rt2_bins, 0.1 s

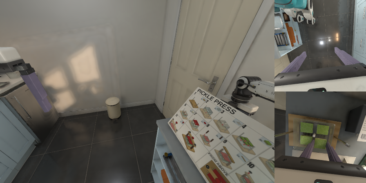R 558 -499 76, -6 -2 -100, -95 -30 7, 52. L 360 354 333, 0 0 -100, -29 96 0, 128. Base. Camera 160 3 522, 86 3 -51, 3 -100 0

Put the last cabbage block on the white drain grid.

0 128 128 123 128 128 128 155 128 128 128 128 128 128 0 128 128 128
